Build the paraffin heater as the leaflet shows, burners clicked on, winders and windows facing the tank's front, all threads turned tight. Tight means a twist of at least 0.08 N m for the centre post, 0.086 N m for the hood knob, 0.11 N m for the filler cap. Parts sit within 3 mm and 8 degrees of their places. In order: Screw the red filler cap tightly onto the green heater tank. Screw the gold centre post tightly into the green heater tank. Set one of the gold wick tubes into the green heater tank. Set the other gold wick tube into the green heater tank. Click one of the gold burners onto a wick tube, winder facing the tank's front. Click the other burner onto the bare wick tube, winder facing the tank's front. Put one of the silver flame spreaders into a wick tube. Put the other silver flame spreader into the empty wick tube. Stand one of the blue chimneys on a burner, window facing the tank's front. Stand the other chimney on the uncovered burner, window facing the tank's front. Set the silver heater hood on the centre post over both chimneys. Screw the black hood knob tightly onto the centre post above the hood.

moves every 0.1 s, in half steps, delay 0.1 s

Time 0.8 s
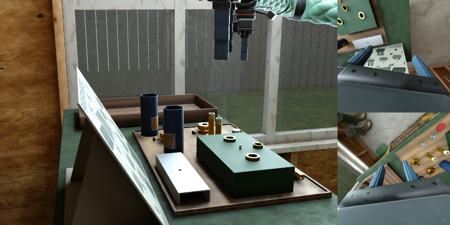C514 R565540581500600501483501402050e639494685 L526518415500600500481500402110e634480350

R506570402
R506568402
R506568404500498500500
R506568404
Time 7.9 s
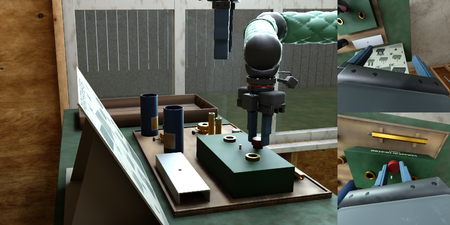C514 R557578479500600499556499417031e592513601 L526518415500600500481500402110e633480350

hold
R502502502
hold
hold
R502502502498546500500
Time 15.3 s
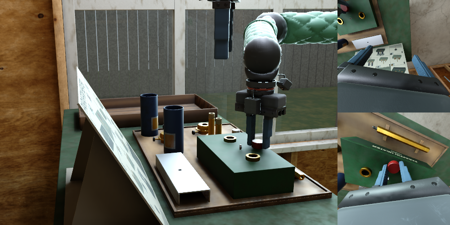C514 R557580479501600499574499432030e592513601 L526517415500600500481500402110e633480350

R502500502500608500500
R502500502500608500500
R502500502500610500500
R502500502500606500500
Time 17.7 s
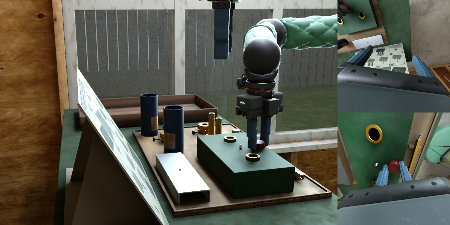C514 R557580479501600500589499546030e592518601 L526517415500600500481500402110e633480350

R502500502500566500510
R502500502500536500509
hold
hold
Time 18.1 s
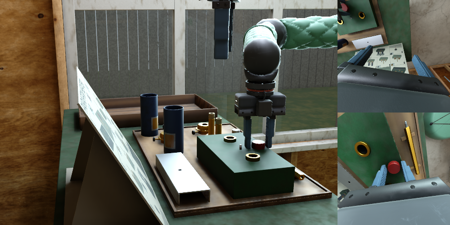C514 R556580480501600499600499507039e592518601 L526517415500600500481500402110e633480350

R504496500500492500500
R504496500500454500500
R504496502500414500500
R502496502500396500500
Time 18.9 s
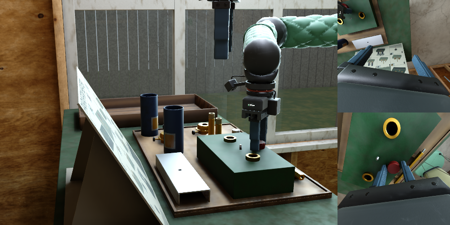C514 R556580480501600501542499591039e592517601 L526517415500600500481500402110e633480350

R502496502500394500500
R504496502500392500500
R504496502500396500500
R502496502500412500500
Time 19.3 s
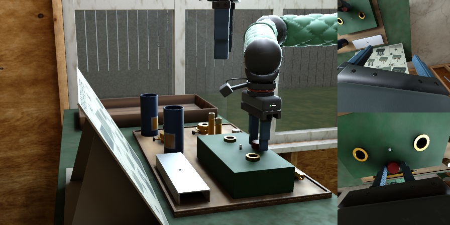C514 R557580480500600502462499593039e591515600 L526517415500600500481500402110e633480350

R502496500498434500500
R502498500498464500500
R502498502
R502496502500498500500
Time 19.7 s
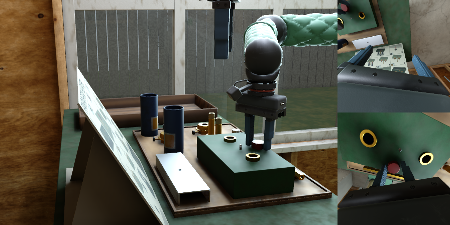C514 R557580480500600501428499570039e591515601 L526517415500600500481500402110e633480350

R502496502500500500481
hold
hold
hold
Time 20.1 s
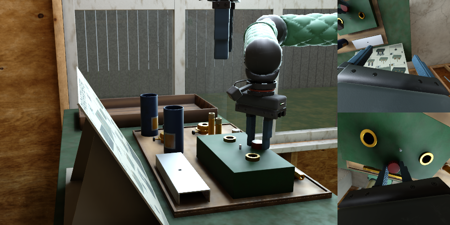C514 R556580480500600501428499570031e591515601 L526517415500600500481500402110e633480350

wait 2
R502498502500536502500
R502498502500572502500
R502498502500584500500
R502498502500584500500
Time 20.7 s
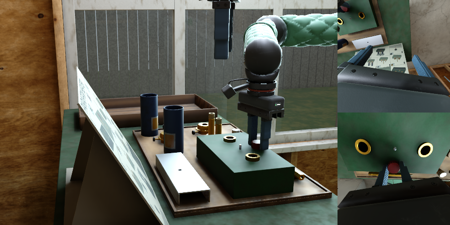C514 R557580480500600501457499590031e591515601 L526517415500600500481500402110e633480350

R502500502500584500500
R502500502500584500500
R502500502502584500500
R502500502502582500500
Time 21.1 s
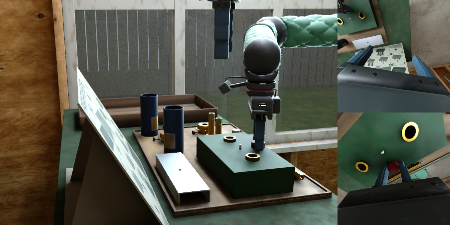C514 R557580480501600501519499598031e592517601 L526517415500600500481500402110e633480350

R502500502500564500500
R504500502500544500500
R504500502502536500500
R504500502502534500500
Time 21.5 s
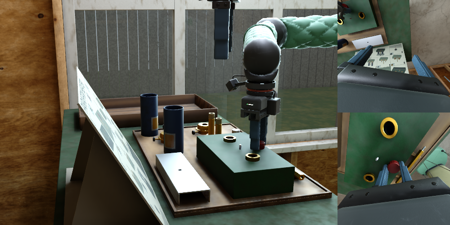C514 R557580479501600500560499580031e592517601 L526518415500600500481500402110e633480350

R504500502500534500500
R504500502500532500500
R504500502502520500500
hold
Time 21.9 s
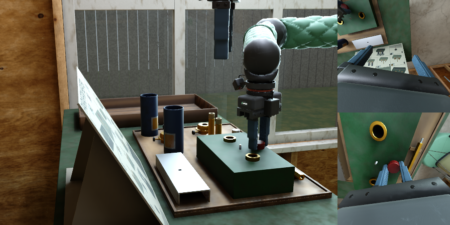C514 R557580479501600500577499564031e592518601 L526518415500600500481500402110e633480350

R504500502500502500500
hold
hold
R504500502500504500500
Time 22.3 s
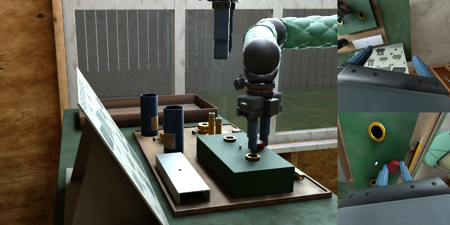C514 R557580479501600500578499562031e592518601 L526517415500600500481500402110e633480350

R504500502500508500500
R504500502500508500500
R504500502502506500500
hold
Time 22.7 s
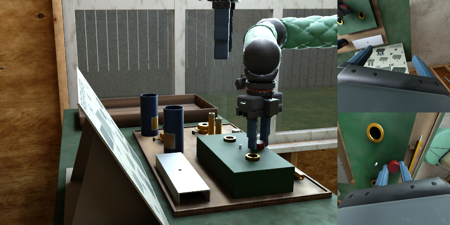C514 R556580479501600500581499558031e592518601 L526517415500600500481500402110e633480350

hold
R504500502500504498500
R504500502500508498500
R504500502502508500500
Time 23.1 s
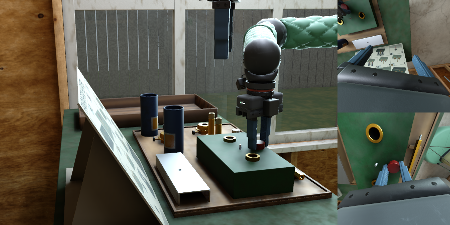C514 R556580479501600499583499556031e592518601 L526517415500600500481500402110e633480350

R504500502502506500500
hold
hold
R504502502500512498500
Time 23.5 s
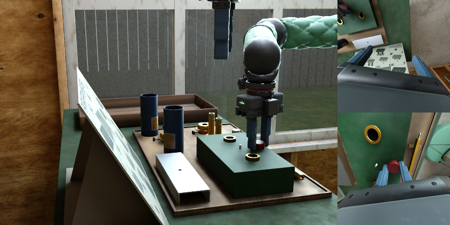C514 R556580479501600500585499553031e592518601 L526517415500600500481500402110e633480350

R504502502500524500500
R504502502500524500500
R504502502502520500500
R504500502502512500500
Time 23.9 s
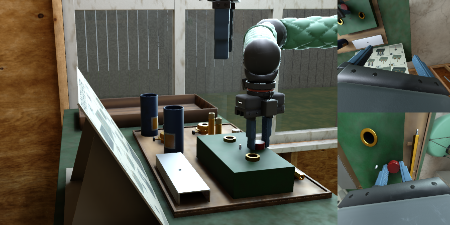C514 R557580479501600499591499541031e592518601 L526517415500600500481500402110e633480350

hold
hold
R502496502500500500500
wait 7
R502496502500500500515
hold
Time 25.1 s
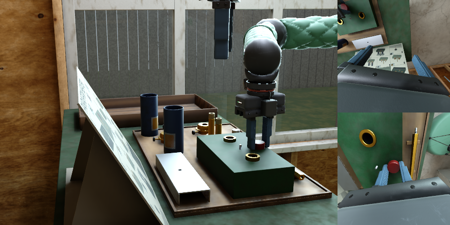C514 R557580479501600500592499538031e592518601 L526517415500600500481500402110e633480350

hold
hold
hold
R504494502500502500500
R504488502
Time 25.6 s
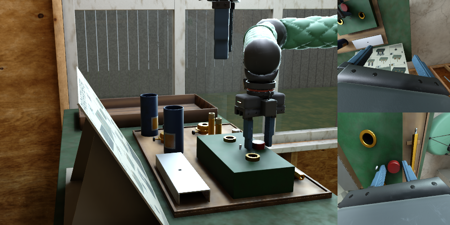C514 R556580479501600500592499538046e592518601 L526517415500600500481500402110e633480350

R506472502
R512458505498502498500
R530452505496502498500
R552460508492502498483
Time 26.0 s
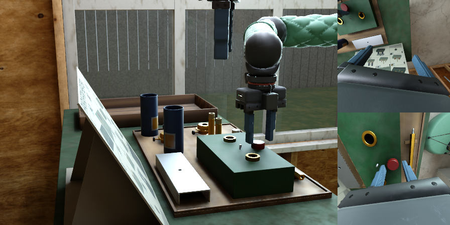C514 R557575480501600499593499537046e592516602 L526518415500600500481500402110e633480350

R576484511484506495500
R583508514478508491500
R568532509472510491500
R538548500468512491500
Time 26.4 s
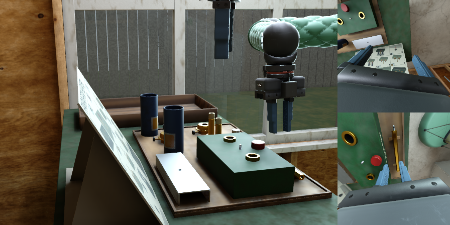C514 R572572482505599488594500533029e594519612 L526517415500600500481500402110e633480350

R506552494470510491500
R486548491476508493500
R484534493484506495500
R492514498492504500500
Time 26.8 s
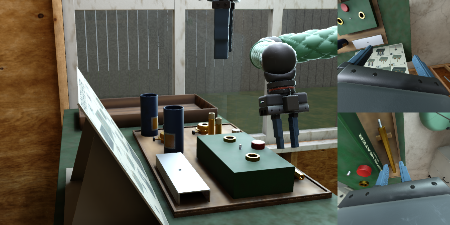C514 R575583481509594467597500526029e598536621 L526518415500600500481500402110e633480350

R498500500
R502498502498500500500
hold
hold
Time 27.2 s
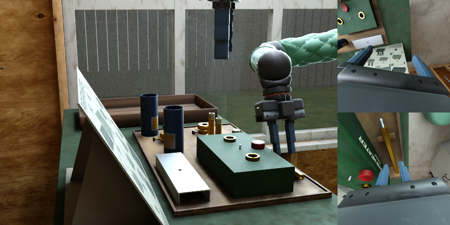C514 R573585480509593464597500524029e599539623 L526517415500600500481500402110e633480350

R502500500
R502504500
R502514502
R502524504
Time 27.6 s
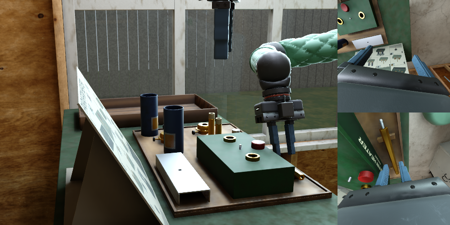C514 R573586480509593463597500524029e600540623 L526518415500600500481500402110e633480350

R504528502
R504526502
R502518502
R502506502
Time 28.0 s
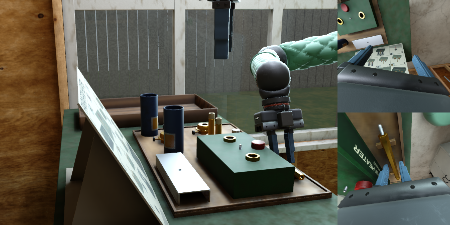C514 R573592480509593463597500524029e600543623 L526517415500600500481500402110e633480350

R502500500
R502498500500500500478
hold
hold
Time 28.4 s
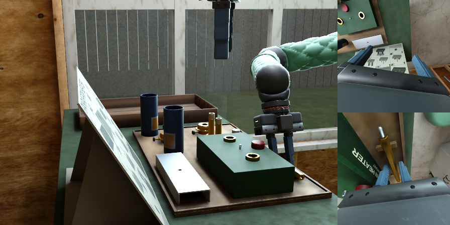C514 R573594480509593463597500524029e601544623 L526517415500600500481500402110e633480350

hold
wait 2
R502492502
R502486502
R504470502502498502500
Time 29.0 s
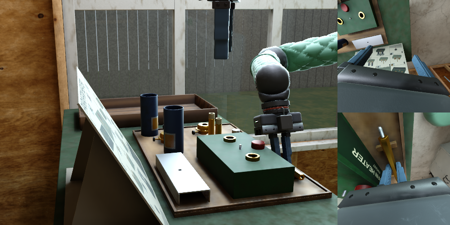C514 R573593480509593464597500524015e601544623 L526518415500600500481500402110e633480350

R506456502504496504500
R508440504508492510500
R510434508515484521500
R502434510527474533500
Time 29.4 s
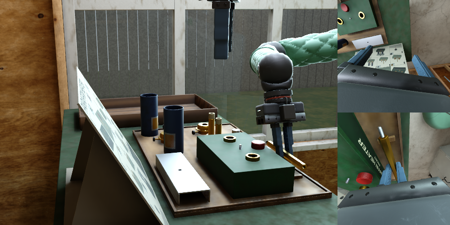C514 R574585481507594467596503528015e599538622 L526518415500600500481500402110e633480350

R488436507536466544500
R470436505540460552500
R458436502542458554500e483378431
R452434500543458556500e491374432
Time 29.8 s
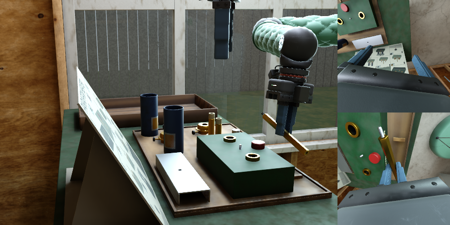C514 R571572482482598489582521553015e594514614 L526518415500600500481500402110e633480350

R450432498543458556500
R448430498543458558500
R450432496543458556500
R450446490544458554500e513412443
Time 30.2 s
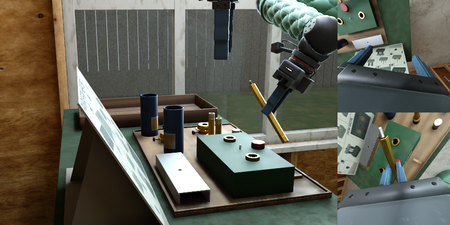C514 R559558481443582508549526583015e594487601 L526517415500600500481500402110e633480350

R449462488542458554500e515426441
R455486486536464548500e508458446
R461506486530470539500e502482450
R474514491521478527500e498500462
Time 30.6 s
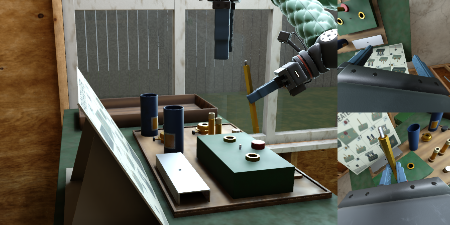C514 R548551478414550507513509599015e597470590 L526518415500600500481500402110e633480350

R488516495511488515500e495512474
R496512500504494506500e497512482
R500508500e495518488
hold
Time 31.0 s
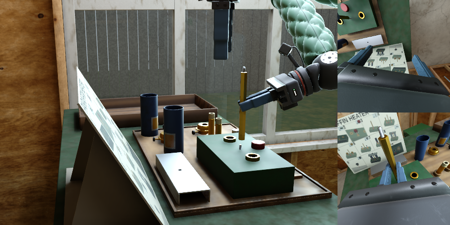C514 R544554477407538501501500600015e597468585 L526518415500600500481500402110e633480350

hold
R504498502
hold
R502498502500500502500
hold
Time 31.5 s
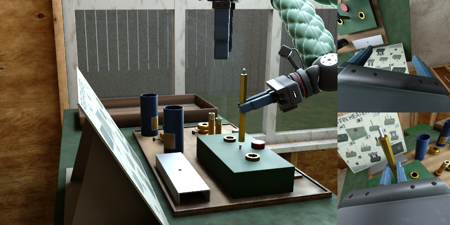C514 R544555477408538501501500600015e597469585 L526518415500600500481500402110e633480350

hold
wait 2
R504498502
R502502502
R502506502
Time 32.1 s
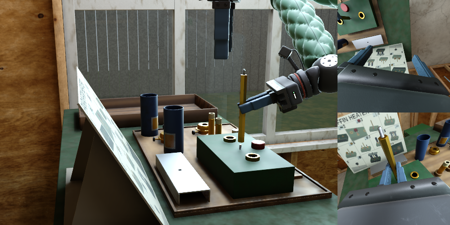C514 R544555477407537501501500600015e597469585 L526517415500600500481500402110e633480350

R502508502
R504508502
R504504500
R504502500
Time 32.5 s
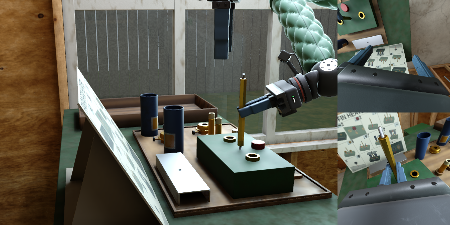C514 R544558477407537501501500600015e596471584 L526518415500600500481500402110e633480350

R502502502
hold
hold
R504496502500500500514
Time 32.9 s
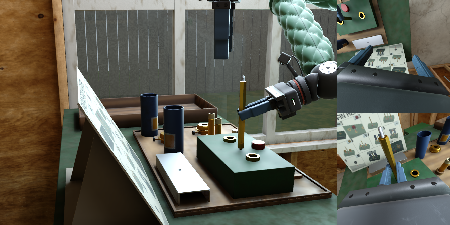C514 R544559477407537501501500600015e596472584 L526517415500600500481500402110e633480350

hold
hold
hold
L504496502500500500460
R504496500 L504496504500498500460
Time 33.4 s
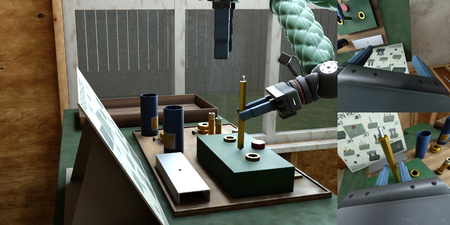C514 R544559477407538501501500600029e596472584 L526517415500600500481500402110e633480350

R510494500 L506498508500494500460
R524488503e500498490 L513502525500482500460
R538482506e502492492 L520504545500468500460
R545478514500500494500e504492510 L527508565500452502463
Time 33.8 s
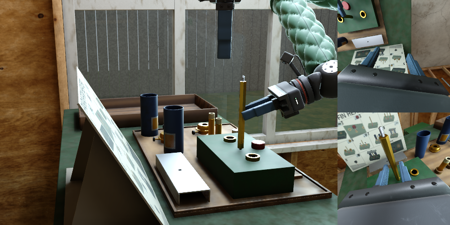C514 R546558477407538501501500600029e596471584 L527518418500600500488500401066e633480350

R547478530501500488500e505490530 L532512580500438502500
R533484558499500478500e509486566 L536512590500432500500
R516488583500500466500e513490601 L536512596500428498500
R501494602500502458500e519498621 L534512594500428498500
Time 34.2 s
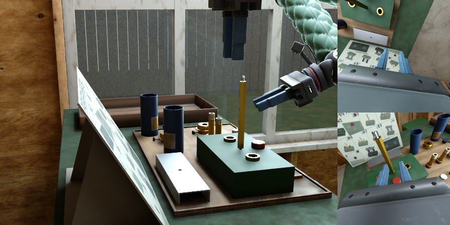C514 R555554484411546501501500600029e599466593 L533521434499600500531500405029e630477353

R491496612500502454500e526500629 L534512594500426500500
R487496614500500454500e532504628 L536512592500426500500
R483494613498500456500e537506618 L536512592502426500500
R481492613498500456500e539508606 L532516588502428500500
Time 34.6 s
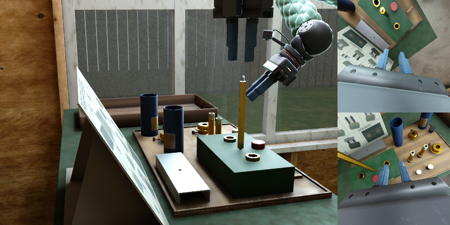C514 R553554507431572501501499600029e605464621 L540525454500600499577499436029e624471360

R481492611500500456500 L526522583500430500500
R479492613500500456500 L517524571500438500500e458480546
R479492613500500456500 L509524554500450500500e466484536
R479490611500500456500 L505516532502466500500e475494527
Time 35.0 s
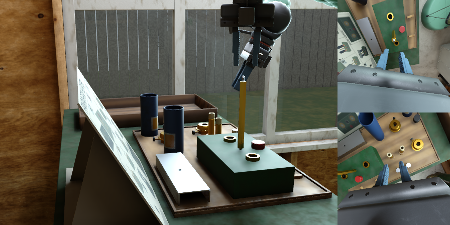C514 R549553531459591500501500600029e615465644 L545530472501600499598499482029e617466368

R483488605500500456500 L503508516502482500500
R486488589500500462500
R491490572501500470500
R494494548501500480500 L502496500
